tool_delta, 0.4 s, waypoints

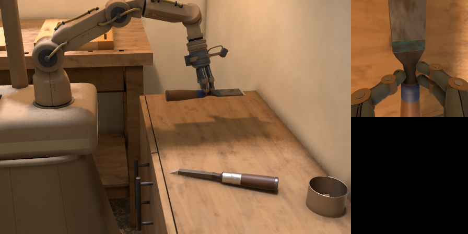R 103 482 1209, 23 93 -29, 23 -34 -91, 12, tips 0 -12 119, 10 14 122, -10 15 123. Camera 570, 1 43 90, 100 -2 0

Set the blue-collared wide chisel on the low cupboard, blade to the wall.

R509435520498502509488t500523486i500479489m500477488
